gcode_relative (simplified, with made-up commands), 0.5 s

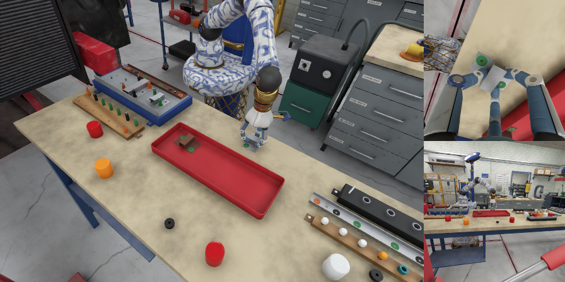R 377 452 -18, 0 0 -100, 100 5 0, 33, tips 0 -23 149, 21 14 147, -21 14 147. Base. Camera 999 683 611, -58 -39 -71, -60 80 5

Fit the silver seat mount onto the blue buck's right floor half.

G91 G1 X0.0 Y0.0 Z20.1 A0.0 B0.0 C1.0 S16.3
